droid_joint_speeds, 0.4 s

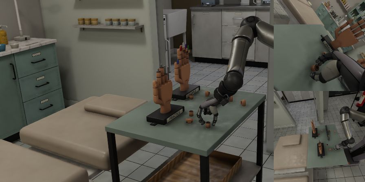R joints 113 26 54 133 -130 -70 117, 393 3 881, 0 0 -100, 100 4 0, 29, tips 13 18 104, 20 60 105, 6 60 105, -8 34 55. Torso joints 754. Base. Camera -180 1204 1468, 57 -76 -31, -81 -58 -8

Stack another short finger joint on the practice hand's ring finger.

[-0.01, -0.01, -0.01, -0.01, -0.01, 0.00, 0.00, 0.89, 0.000, 0.021, 0.000, 0.000, -0.022, -0.001, 0.000, -0.021, -0.001, 0.000, 0.000, 0.000, 0.000, 0.000, 0.000, 0.000]
